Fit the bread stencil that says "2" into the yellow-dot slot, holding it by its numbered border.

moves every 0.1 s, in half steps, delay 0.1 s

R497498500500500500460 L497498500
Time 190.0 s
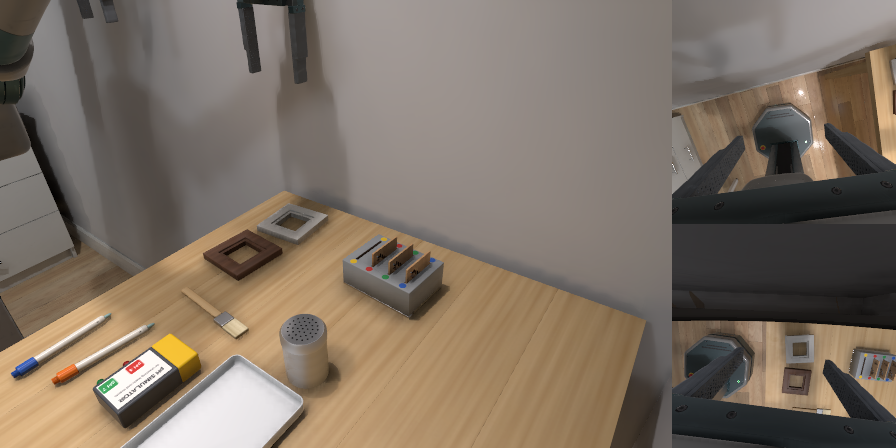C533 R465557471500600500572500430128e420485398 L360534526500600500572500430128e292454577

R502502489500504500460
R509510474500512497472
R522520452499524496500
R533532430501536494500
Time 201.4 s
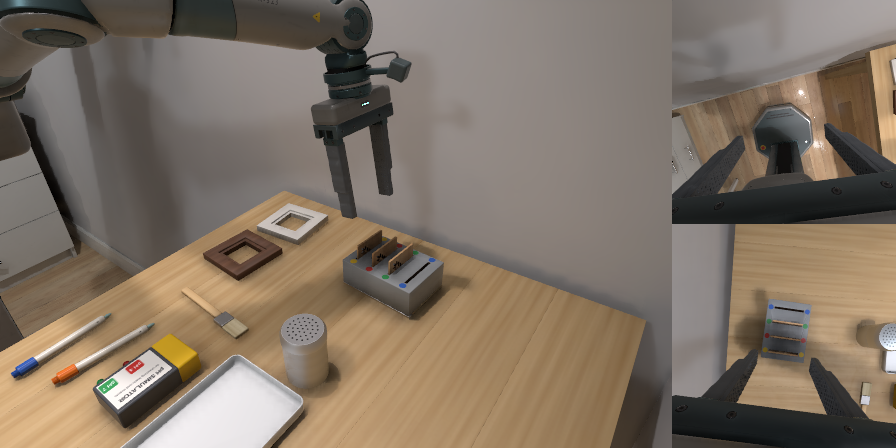C533 R506593407513598488433500426083e421509379 L360534526500600500572500430128e292454577

hold
hold
hold
hold
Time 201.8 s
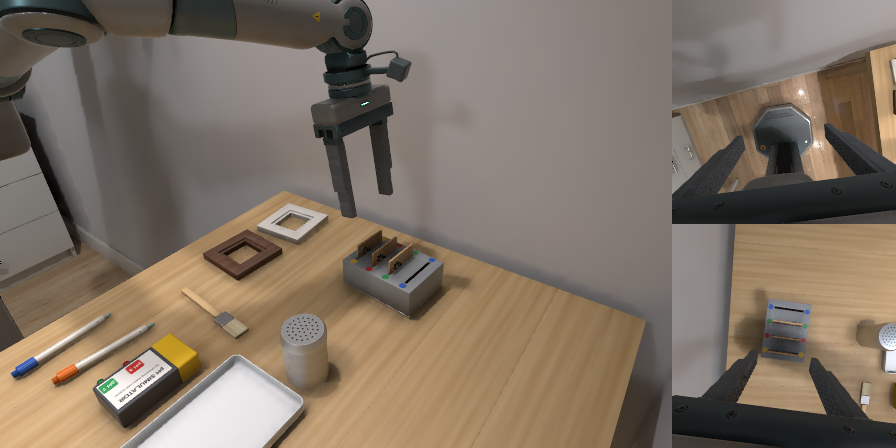C533 R505593407513598488433500426083e421509379 L360534526500600500572500430128e292454577

hold
hold
hold
hold
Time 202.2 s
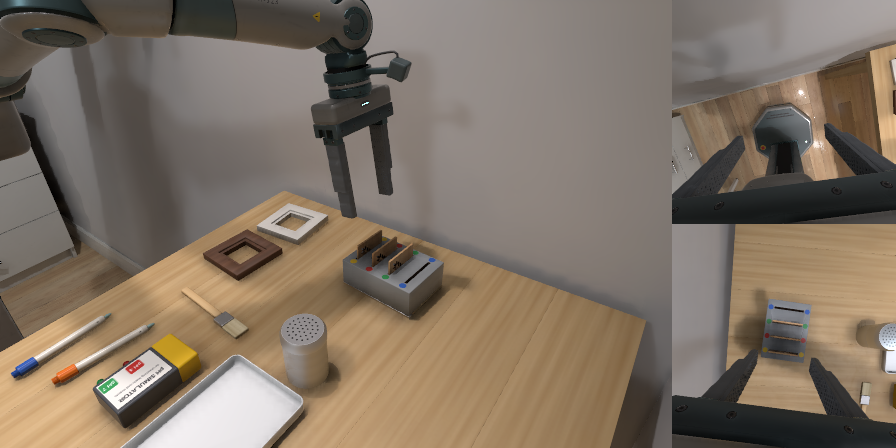C533 R505593407513598488433500426083e421509379 L360534526500600500572500430128e292454577

done
